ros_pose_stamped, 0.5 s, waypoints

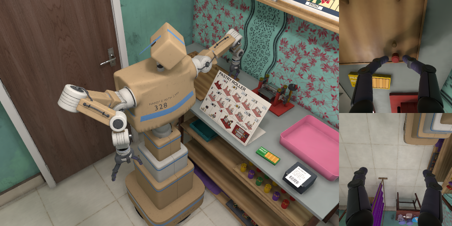R 274 -383 229, 0 0 -100, 0 100 0, 126, tips 0 -74 146, 0 74 147. L -93 731 30, 0 0 -100, 0 100 0, 31, tips 0 24 146, 0 -23 147. Base. Camera 1023 -672 1345, -58 42 -69, 60 80 -2
right_pose: {position: {x: 0.2736, y: -0.3829, z: 0.2288}, orientation: {x: 0.000, y: -1.000, z: 0.000, w: 0.001}}
right_gripper: {position: 0.1261}
right_thumb: {thumb_x: 0.0000, thumb_y: -0.0744, thumb_z: 0.1461}
right_index: {index_x: 0.0000, index_y: 0.0736, index_z: 0.1467}
left_pose: {position: {x: -0.0935, y: 0.7305, z: 0.0299}, orientation: {x: 0.002, y: -1.000, z: -0.001, w: 0.001}}
left_gripper: {position: 0.0310}
left_thumb: {thumb_x: 0.0000, thumb_y: 0.0241, thumb_z: 0.1461}
left_index: {index_x: 0.0000, index_y: -0.0235, index_z: 0.1465}
base: {forward: 0.0000, left: 0.0000, turn_left: 0.000}

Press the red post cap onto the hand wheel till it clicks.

right_pose: {position: {x: 0.2735, y: -0.3826, z: 0.2289}, orientation: {x: 0.000, y: -1.000, z: -0.001, w: 0.001}}
left_pose: {position: {x: -0.0935, y: 0.7305, z: 0.0300}, orientation: {x: 0.002, y: -1.000, z: -0.001, w: 0.000}}
left_gripper: {position: 0.0003}
left_thumb: {thumb_x: 0.0000, thumb_y: 0.0063, thumb_z: 0.1421}
left_index: {index_x: 0.0000, index_y: -0.0018, index_z: 0.1403}
base: {forward: -0.0005, left: 0.0000, turn_left: 0.000}
